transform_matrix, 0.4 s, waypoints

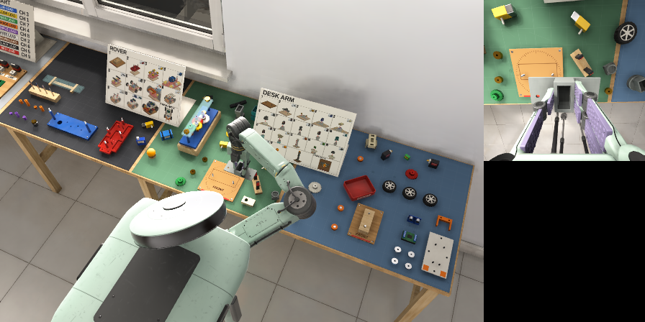R 648 83 165, -1 1 -100, 1 -100 -1, 31. Base. Camera -249 -419 1669, 50 28 -82, 44 -90 -3
matrix: 1.000 0.006 -0.006 0.648 0.006 -1.000 0.011 0.083 -0.006 -0.011 -1.000 0.165; gripper: 0.031
base: 0.000 0.000 0.000

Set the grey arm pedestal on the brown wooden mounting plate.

matrix: 1.000 0.006 -0.007 0.649 0.007 -1.000 0.013 0.084 -0.007 -0.013 -1.000 0.165; gripper: 0.020
base: 0.011 0.042 0.024
